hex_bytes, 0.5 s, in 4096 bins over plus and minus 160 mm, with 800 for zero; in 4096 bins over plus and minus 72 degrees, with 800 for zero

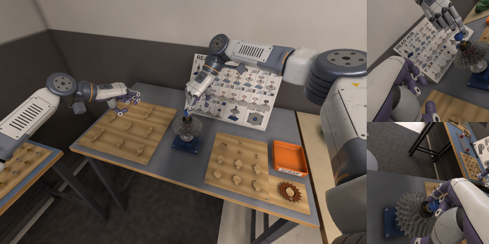R 57 403 502, 0 100 0, -79 0 -61, 46, tips 15 5 124, 16 89 125, 7 43 74, -10 41 66, -21 40 59. L -192 396 496, 35 91 21, -77 41 -48, 16, tips 17 -25 106, 17 -69 108, 6 -43 74, -10 -40 66, -21 -39 60. Base. Head -17 43. Camera 593, 0 69 73, 100 0 0

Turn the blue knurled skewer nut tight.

6C37D280680080080083F8008008007F27F9800800800800800800800800800800800800800800800800D64800800800800800800800800800800800800800800800800800800800800
